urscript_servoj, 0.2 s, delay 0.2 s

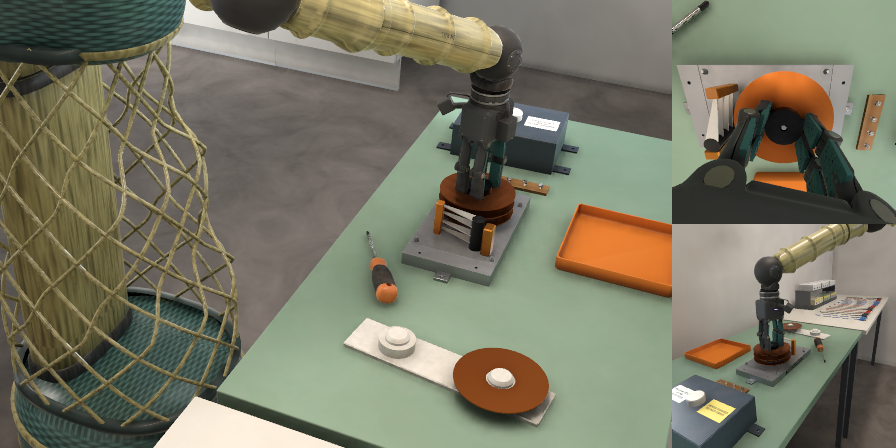R joints 88 22 68 87 -90 -67 82, 785 -1 914, 0 0 -100, 29 96 0, 43. Torso joints 813. Camera 1088 -1362 1701, -32 78 -54, 92 40 3
servoj([1.5429, 0.3873, 1.1833, 1.5150, -1.5769, -1.1686, 1.4259])
rq_move(156)
set_torso([0.813])

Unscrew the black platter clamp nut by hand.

servoj([1.5478, 0.3872, 1.1809, 1.5165, -1.5698, -1.1674, 0.6038])
rq_move(178)
set_torso([0.810])
